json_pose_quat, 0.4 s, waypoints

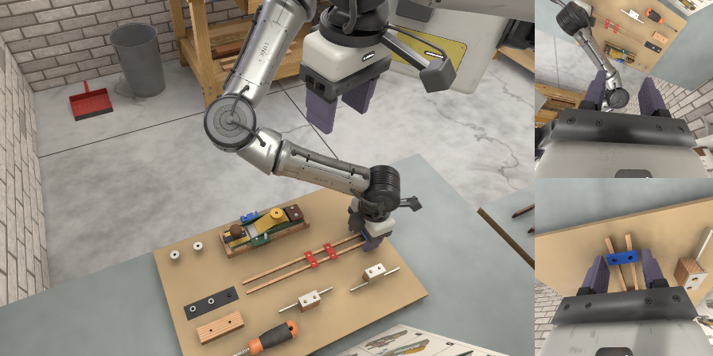R 282 67 41, 1 -1 -100, 57 82 0, 51. L 439 -1 502, 0 0 -100, 93 -36 0, 52. Base. Camera 807 115 808, -56 -33 -76, -52 86 0
{"right": {"position": [0.282, 0.067, 0.041], "rotation": [0.004, 0.301, 0.954, -0.002], "gripper": 0.051}, "left": {"position": [0.439, -0.001, 0.502], "rotation": [0.001, -0.825, -0.566, -0.002], "gripper": 0.052}, "base": [0.000, 0.000, 0.000]}

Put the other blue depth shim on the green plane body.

{"right": {"gripper": 0.045}}
